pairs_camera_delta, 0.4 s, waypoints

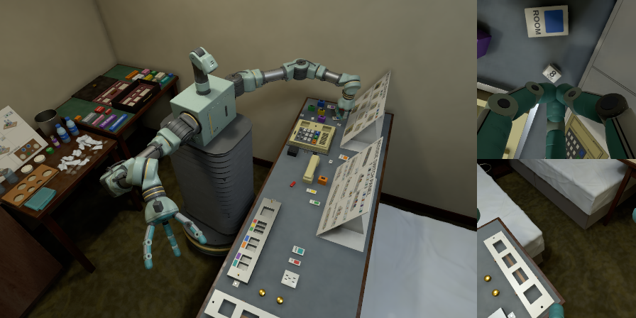R -165 246 815, 41 89 -22, -86 46 24, 142, tips 0 -82 147, 71 41 147, -71 41 147. L 589 -235 1747, 4 63 77, 90 -36 24, 0, tips 0 7 147, 7 -4 147, -6 -4 147. Base. Camera 1182, -6 -70 -71

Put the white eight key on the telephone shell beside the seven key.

R: position x=+0 y=+0 z=+0 rotation rx=+0.0 ry=+0.0 rz=+0.0 thumb thumb_x=+0 thumb_y=+0 thumb_z=+0 middle middle_x=+0 middle_y=+0 middle_z=+0 | L: position x=+2 y=+13 z=+12 rotation rx=+0.3 ry=+0.1 rz=-0.2 thumb thumb_x=+0 thumb_y=-4 thumb_z=-2 index index_x=-4 index_y=+3 index_z=-3 middle middle_x=+5 middle_y=+2 middle_z=-3 | base forward=+0 left=+0 turn_left=+0.0
